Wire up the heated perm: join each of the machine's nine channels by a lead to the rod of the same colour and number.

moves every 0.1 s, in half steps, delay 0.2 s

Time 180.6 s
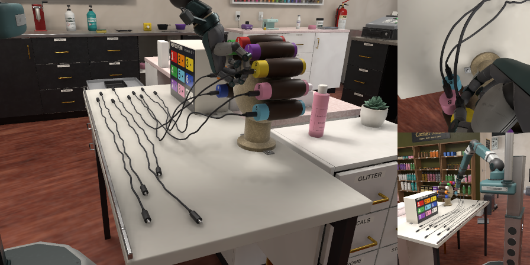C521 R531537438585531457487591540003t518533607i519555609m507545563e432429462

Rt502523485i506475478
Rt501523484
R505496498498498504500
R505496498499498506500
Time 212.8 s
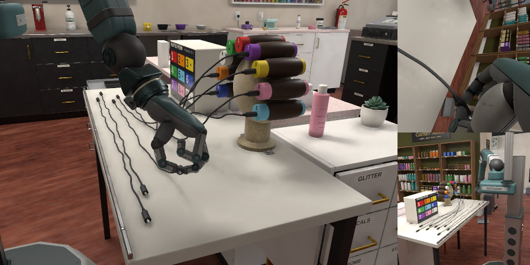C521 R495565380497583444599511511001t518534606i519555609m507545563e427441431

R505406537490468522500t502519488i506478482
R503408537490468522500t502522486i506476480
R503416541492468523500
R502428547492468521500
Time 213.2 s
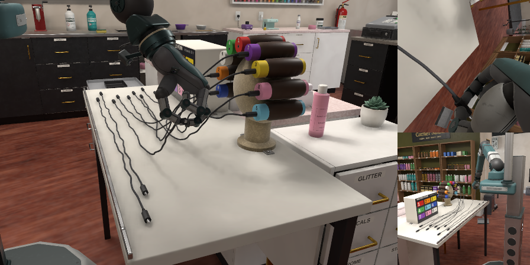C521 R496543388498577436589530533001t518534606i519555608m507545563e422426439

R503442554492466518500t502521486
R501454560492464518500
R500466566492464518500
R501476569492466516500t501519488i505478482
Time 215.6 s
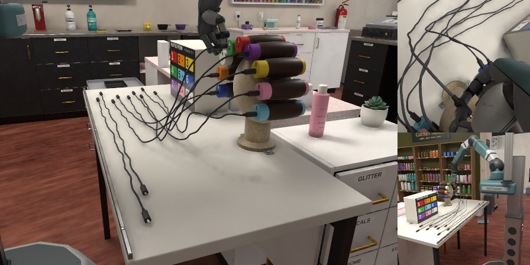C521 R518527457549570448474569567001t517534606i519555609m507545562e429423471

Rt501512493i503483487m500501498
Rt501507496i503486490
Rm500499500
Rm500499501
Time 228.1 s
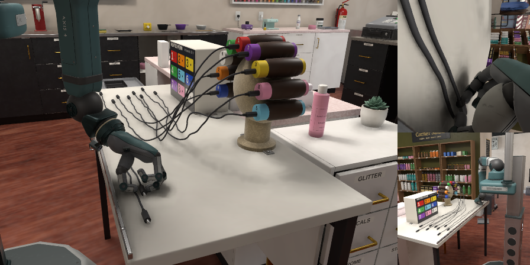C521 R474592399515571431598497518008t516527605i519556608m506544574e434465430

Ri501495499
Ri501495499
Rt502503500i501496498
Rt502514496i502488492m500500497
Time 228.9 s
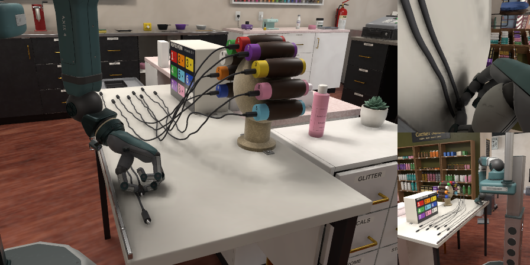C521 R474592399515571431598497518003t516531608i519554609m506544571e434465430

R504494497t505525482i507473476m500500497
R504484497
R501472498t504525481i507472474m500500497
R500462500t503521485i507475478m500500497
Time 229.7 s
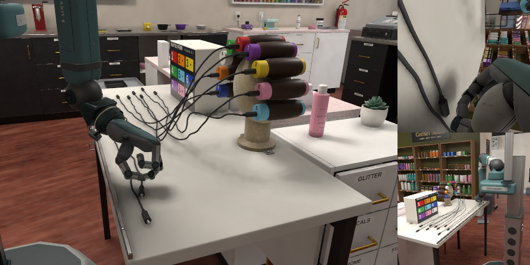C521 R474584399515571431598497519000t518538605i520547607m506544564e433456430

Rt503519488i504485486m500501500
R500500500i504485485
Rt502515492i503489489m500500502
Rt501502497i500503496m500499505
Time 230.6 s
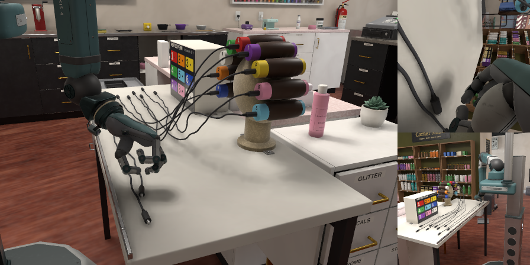C521 R474583399515571431598497518010t518530606i518564607m506544571e432455430

hold
Ri500499500m500500501
Rt500501500
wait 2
R500510500
R500518500501500498500
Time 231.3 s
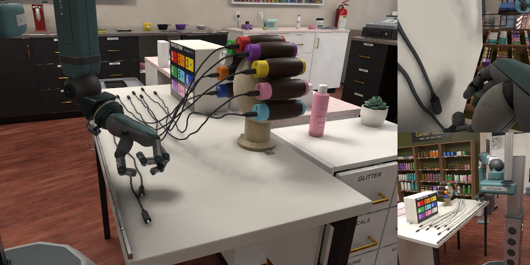C521 R474583399515571431598497518014t518526606i517568608m506543574e432455430

hold
hold
R500500500500500500500
hold
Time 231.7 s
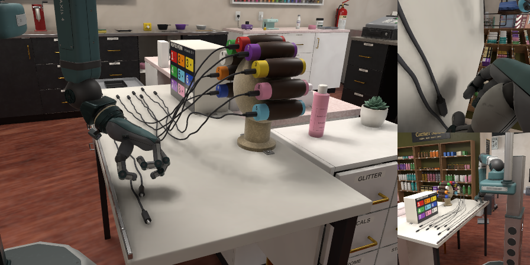C521 R474585399516571431598496518014t518527606i517568608m506543574e433458430

R500502500
R499508497504504500500
R496516494508506502500
R496528494510506502500
R495536496508506502500
R496534498
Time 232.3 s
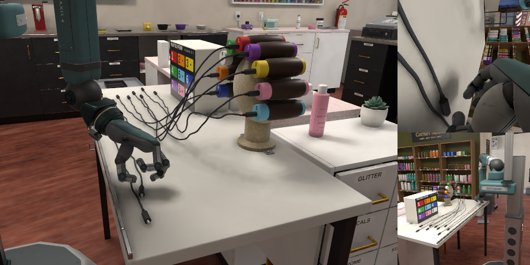C521 R474588398513574434599496515014t518527606i517568608m506543574e433460429

R498522499
R500512500
Rt501498501i500495500
hold
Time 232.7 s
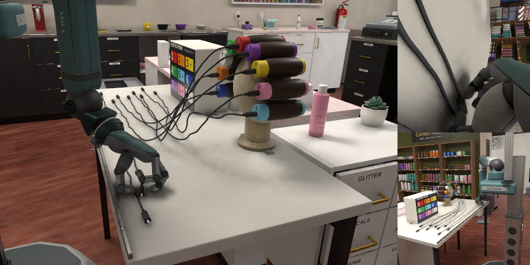C521 R473593398512575435599496513013t515527605i517568608m506543574e433464429

Ri501495500
Ri501494500
hold
Ri501495500
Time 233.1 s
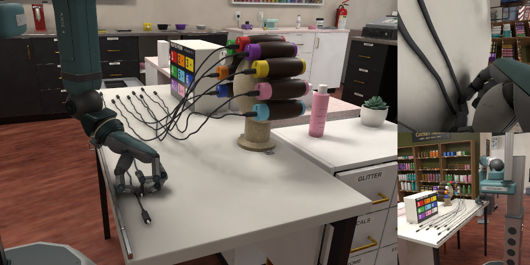C521 R473593398512576435599496513012t515527605i518563608m506543574e433464429

Ri500495500
Ri500495500
Ri500495500
Ri501495500
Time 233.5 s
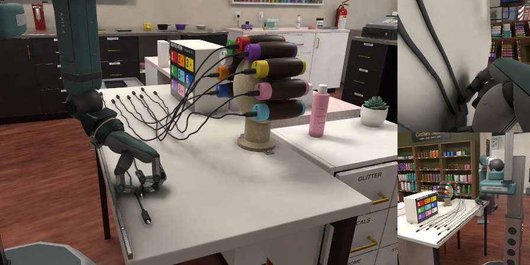C521 R473593398512576436599496513009t516526605i518558608m506543574e433464429

Ri501495500
Ri501495499
Ri501495499
Ri500495499
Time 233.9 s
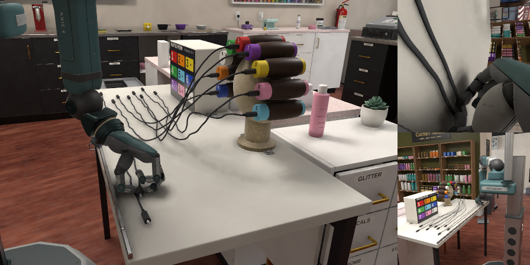C521 R473592398512576436599496513007t516526605i519554608m506543574e433463429

Ri499500500
Rt502509498i502492495m500500498
Rt503518494i504484488m500500497
R500508500t504525490i505479483m500500497
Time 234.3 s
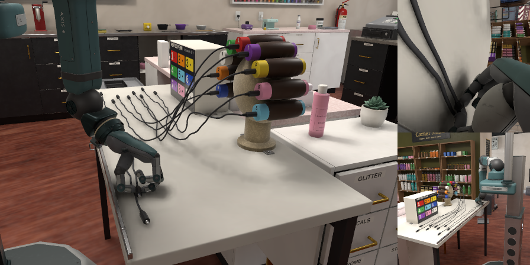C521 R473593398512576436599496513006t516526605i519552607m506543574e433463429

R503506499t504524488i506477481m500500497
R504502497t505524486i507475479m500500497
R504494497t505524484i507473476m500500497
R504484497t505524483m500500497
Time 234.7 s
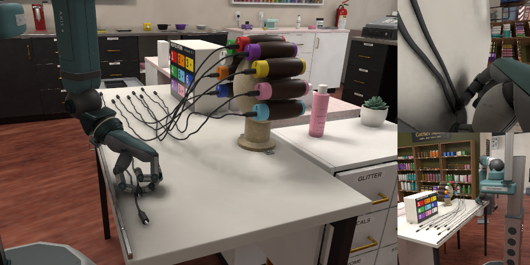C521 R473592398511576436599496513002t516532607i519554610m507543570e433463429

R501472498
R500462500t503521485i507474478m500500497
R500462500t501518487i505477481m500500497
R500470500t500514490i504481486m500500497
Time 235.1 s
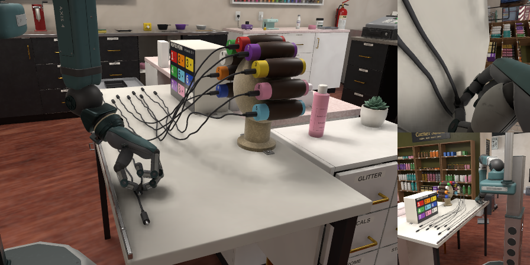C521 R473588398512576435599496513001t519532609i519554611m507543567e432458429

R500482500t500512491i504483488m500500497
R500490500m500501498
hold
hold
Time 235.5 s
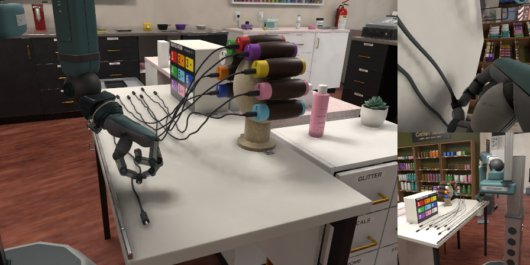C521 R473583398512575435599496513001t519532609i519553611m507544563e431454430

hold
R501506498505502503500
R504512497509504504500
R508518497513506506500
R507524499514508507500
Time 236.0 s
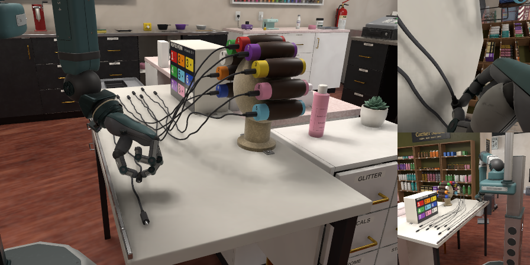C521 R473583398510577437599497512002t519532609i518553611m507544563e431454430

R505530498513506506500
R503534499507504503500
R502530501
R501522503t500509494i503487491
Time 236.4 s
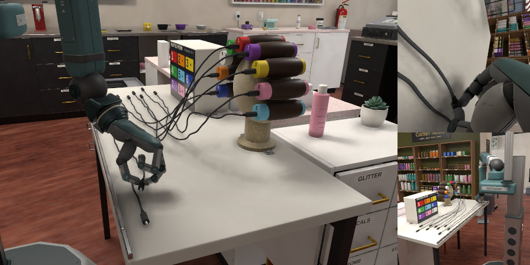C521 R474589398504582444600500508002t519532609i519553611m507544563e432457429

Rt500503498i501495497
R500510500502500501500t501499500i500501500
Rt501496500i499503500
Rt501494502i499504500
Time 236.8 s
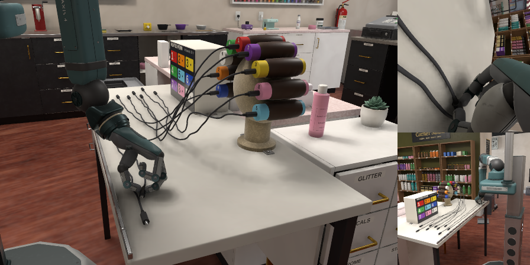C521 R475592398504583444600500507002t518532608i518554611m507544563e432459429

Rt499489499i498515498m500499505
Rt499488500i498516497m500499506
Rt499491499i499509497m500501507
Rt500498500i500501499m500500506
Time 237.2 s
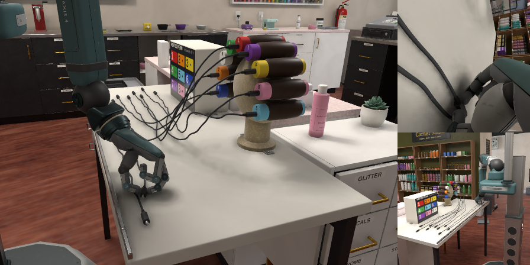C521 R475592398504583445600500507013t517526607i517564610m507544565e432459429

R499494502t501502499i501497500m500500505
R499486502t501503500m500499504
R500476500t501504500
R500472500t500504500
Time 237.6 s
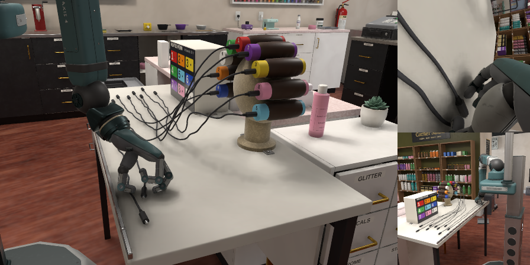C521 R474591398504583445600500507018t517523606i518568608m507543573e432458429

R500480500
hold
hold
hold
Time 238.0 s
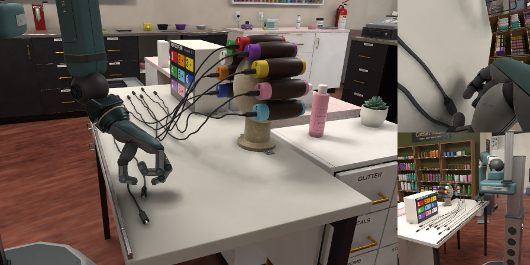C521 R474587398504583444600500507014t517526606i518567608m507543574e432455430

R500496500497498496500
R500490500492498494500
R500490500492496494500
R500492500494498495500
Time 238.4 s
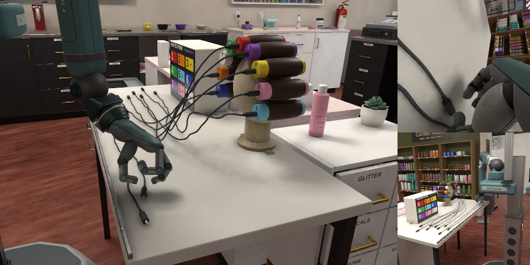C521 R475586398507581442600498508014t517526606i518567608m507543574e432455430

hold
hold
R500498500498500499500
hold
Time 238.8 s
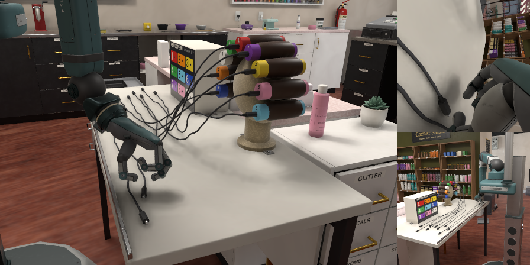C521 R475585398509580440600496509014t517526606i518567608m507543574e432455430

R500500500
R500502500
R499512497497498501500
R500524496496498500500
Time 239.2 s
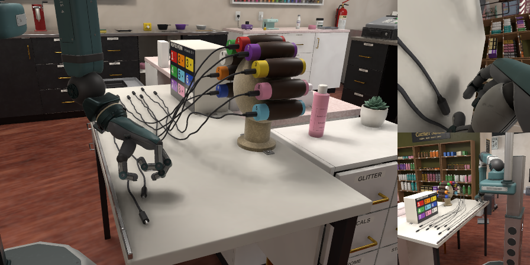C521 R475585398509579440599496509014t517526606i518567608m507543574e432455430

R500534496496498500500
R501534498
R501526498498500499500
R500518500
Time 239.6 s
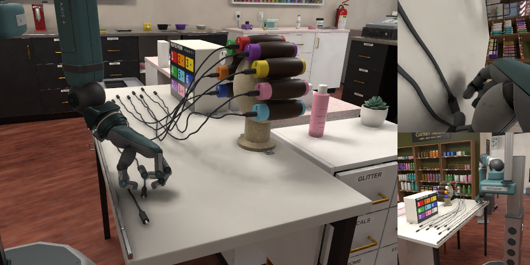C521 R475591397510578438599496511014t517526606i518567608m507543574e433461429

hold
R499506502t501499501i500499500
Rt501502499i500495498m500500499
Rt502511497i502487495m500500497
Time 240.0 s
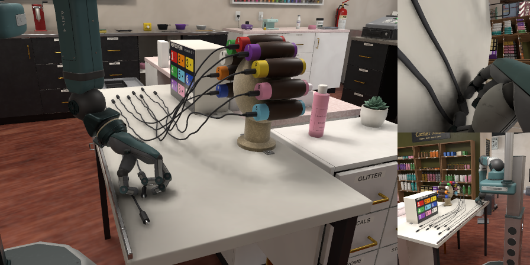C521 R475593397510578438599496511013t516527606i517567608m507543574e433463428

Rt503520492i504480489
R502504501t504524489i504480488m500500497
Rt504521490i503483491m500500497
R503496499t504520491i503484491m500500497
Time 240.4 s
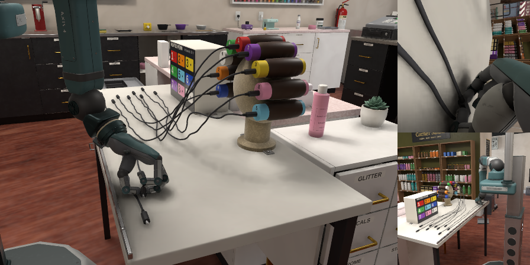C521 R474593397510578438599496511001t516534603i519557604m507543571e433463428

R500490500i503483491m500500497
R500482500m500500497
R500474500t504514493i503485492m500500497
R500464500t503510495i502488494m500500497
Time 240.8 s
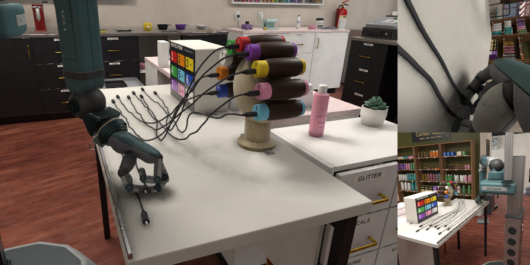C521 R475592397510578438599496511000t516538604i519558606m507543567e433462429

R500460500t503506497i502491496m500500497
R500466500
R500476500t502508496m500501498
R501486498t502510495i501490495
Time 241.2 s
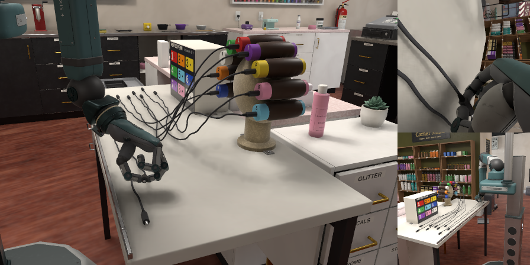C521 R475584397510578438599496511000t517536605i519558607m507543564e432455429

hold
hold
hold
hold
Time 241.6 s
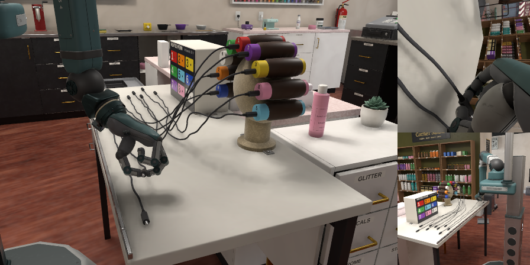C521 R475583397510578438599496511000t517536605i519557607m507544563e431453430

R499482506497496505500
R498460514495490511500
R494434522491484515500
R494416528489480519500
R495402531488476521500t501512494i502489495m500501500
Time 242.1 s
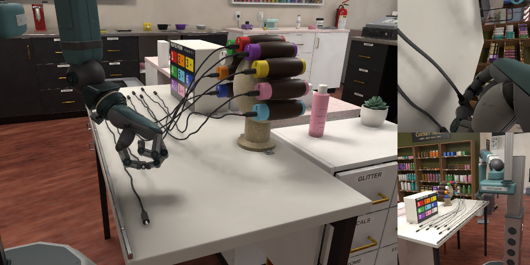C521 R474575399509576436598503517000t517536605i519557607m507544563e430445432

R494396532487474523500t502515492i503486493
R492394532486472525500t502517491i503484491
R491392533488472525500t504519489i504482489
R495396535489470524500t504521487i504481487
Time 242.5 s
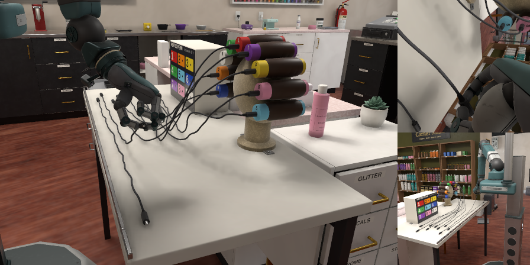C521 R473554405510572431592520534000t516536605i519557607m507545563e421424441

R497402534489470524500t505523485i505479485
R504416539488468521500
R509430542489468519500
R516448550490468517500i505479485
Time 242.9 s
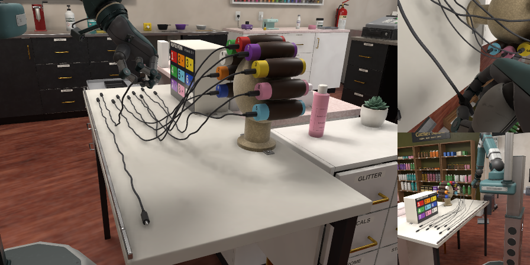C521 R473534413514567428578537550000t516537605i519557607m507545563e408408452

R521460554492468518500
R526472558492466516500t504521487i505480486
R531480561491466515500
R534488564491464514500
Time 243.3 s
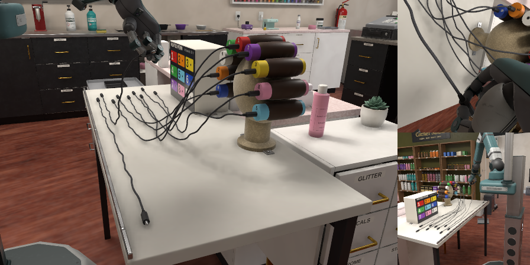C521 R478525425525565428557551565000t516537605i519557607m507545563e403403459

R535492567491464514500t504517490i504483489
R537492568492464512500t504519488i504481487
R537492568492464512500t504521486i505480485
R537492568492464512500t504522485i505479484
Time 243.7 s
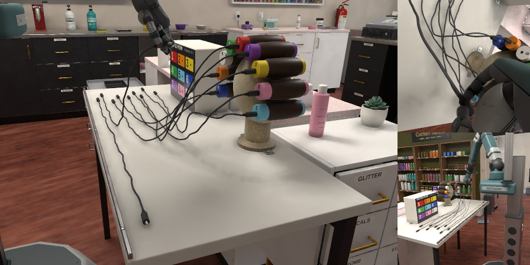C521 R485523438537563432534559573000t517537605i519557607m507545563e404403464

R538492569492464512500
R538490569490464511500i505479485
R539492567490464511500t504522486
R542496566490464511500
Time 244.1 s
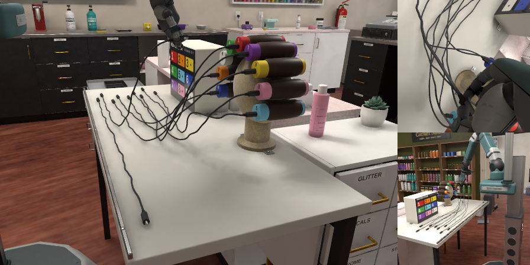C521 R494521452548562439509566574000t516537604i519557607m507545563e407404469

R548504562490464511500
R553520551492468512500
R556532540492470512500
R556538531493476510500
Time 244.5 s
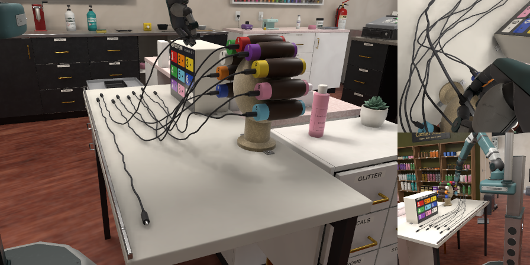C521 R504523463557563447486571569000t516537605i519557607m507545563e414409473

R551534524495482506500
R539522516496490503500
R528512511
R514504507500498500500t505520487i505480486
